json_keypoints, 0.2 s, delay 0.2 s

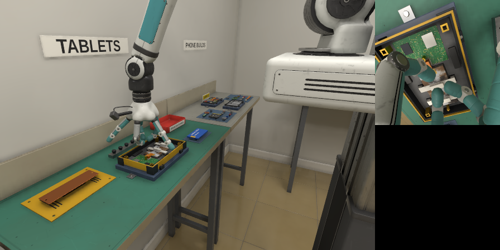R 555 88 77, 1 0 -100, 26 -97 0, 19, tips 0 -18 133, 112 -36 129, 10 14 132, -10 14 132, -109 -35 133. Base. Camera 105 640 401, 43 -83 -35, -89 -46 1
{"arm": {"points": [553.9, 87.4, 197.3, 549.7, 106.7, 77.3, 559.8, 68.6, 77.3], "thumb": [0.0, -18.1, 132.9], "index": [112.3, -36.4, 129.4], "middle": [10.4, 14.1, 132.4], "ring": [-10.2, 14.3, 132.4], "little": [-108.7, -34.9, 133.0]}, "base": [0.0, 0.0, 0.000]}

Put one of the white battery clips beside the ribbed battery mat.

{"arm": {"points": [536.7, 44.0, 194.6, 537.2, 64.1, 74.6, 537.6, 24.4, 74.6], "thumb": [0.0, -18.0, 133.0], "index": [112.5, -36.6, 129.1], "middle": [10.6, 14.3, 132.6], "ring": [-10.4, 14.4, 132.6], "little": [-112.7, -36.9, 129.1]}, "base": [0.0, 0.1, 0.000]}
